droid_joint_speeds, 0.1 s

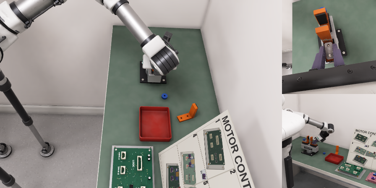R joints -38 117 115 94 92 98 -139, 779 115 115, -1 68 -73, 100 1 0, 19. Torso joints 632. Base. Camera 682 -535 781, 5 60 -80, 100 0 6

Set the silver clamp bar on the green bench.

[-0.05, 0.11, -0.12, 0.00, -0.07, 0.09, 0.09, 0.90, 0.000, 0.000, 0.000, 0.00]
